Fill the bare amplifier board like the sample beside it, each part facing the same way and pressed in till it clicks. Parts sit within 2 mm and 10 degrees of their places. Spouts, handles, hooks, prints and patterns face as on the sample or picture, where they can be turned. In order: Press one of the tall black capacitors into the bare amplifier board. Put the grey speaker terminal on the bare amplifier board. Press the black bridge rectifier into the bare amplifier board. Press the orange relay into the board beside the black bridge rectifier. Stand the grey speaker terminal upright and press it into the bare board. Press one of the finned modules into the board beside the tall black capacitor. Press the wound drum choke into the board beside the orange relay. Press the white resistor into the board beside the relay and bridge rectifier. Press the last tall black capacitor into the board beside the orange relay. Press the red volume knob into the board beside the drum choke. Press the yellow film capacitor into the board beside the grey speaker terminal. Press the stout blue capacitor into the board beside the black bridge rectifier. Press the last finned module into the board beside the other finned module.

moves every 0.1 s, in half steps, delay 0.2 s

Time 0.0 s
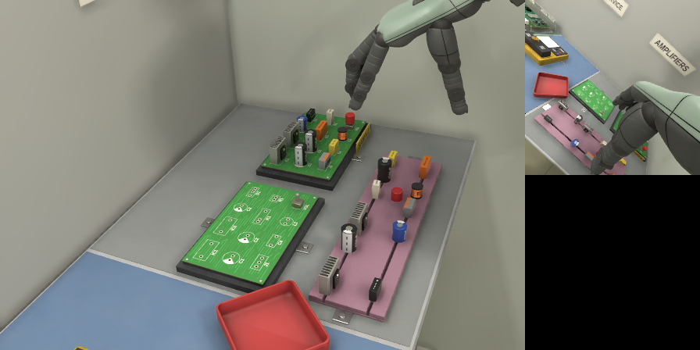C534 R543588424500600500404500529115t519487648i527625649m505626650r484626645e618589375

hold
Rm500498500
Ri497500500m500477498r500488501
Ri495500500m501448482r500451492
Ri493500499m502435455r502430465
Rm502452449r503439437
Rm502479463r504471444
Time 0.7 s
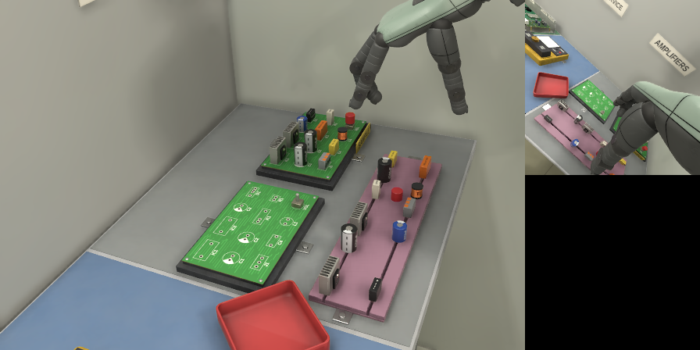C534 R543588424500600500404500529099t519487648i524624649m506587641r483594644e618589375

Rm501495485
Rm501498492r500500491
Rm500499494
R500494500
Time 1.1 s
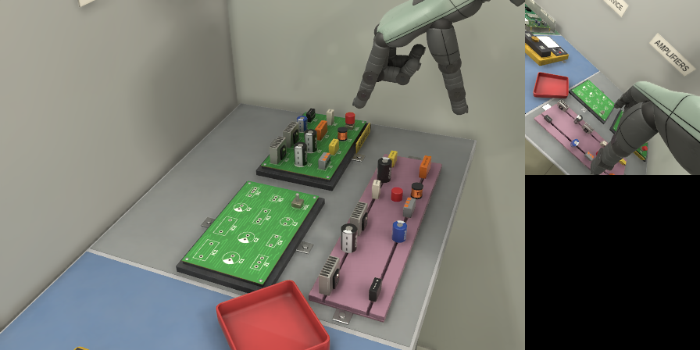C534 R543588424500600500404500529081t520487647i520621650m508553595r487549581e618589375

R500480500e499482502
R500466500e501464498
R500464500e502460497
R500476500e502472497
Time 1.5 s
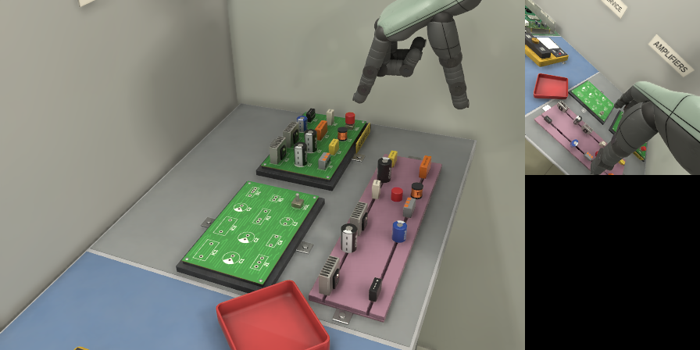C534 R543585424500600500404500529080t520487647i520621650m508552589r487549580e618588376

R500490500
hold
hold
hold
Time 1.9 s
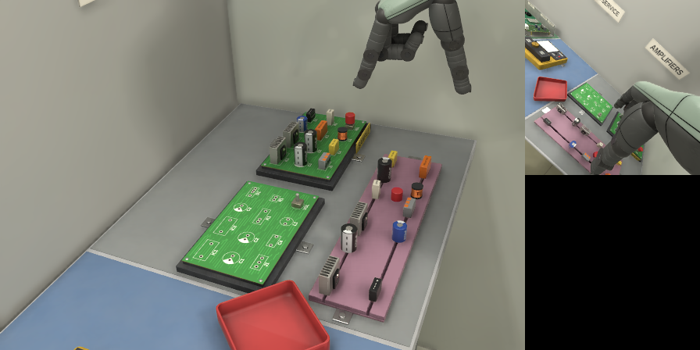C534 R543580424500600500404500529080t520487647i520621650m508552589r487549580e618581375

hold
B504500496
B515500486
B528499474
B540499464
